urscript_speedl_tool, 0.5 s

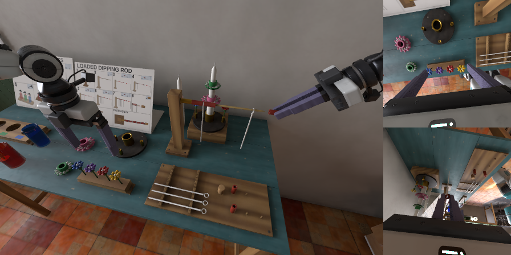R 268 297 386, -69 71 16, -23 0 -97, 15. L -303 382 318, 0 100 0, 98 0 -22, 128. Base. Camera 552, 0 68 73, 100 0 0

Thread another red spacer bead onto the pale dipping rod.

speedl(in_tool([-0.036, 0.000, 0.036, 0.00, 0.00, 0.00]), a=5) # right
rq_move(255) # right
speedl(in_tool([0.000, 0.000, 0.000, 0.00, 0.00, 0.00]), a=5) # left
rq_move(0) # left
set_base([0.000, 0.000, 0.000])
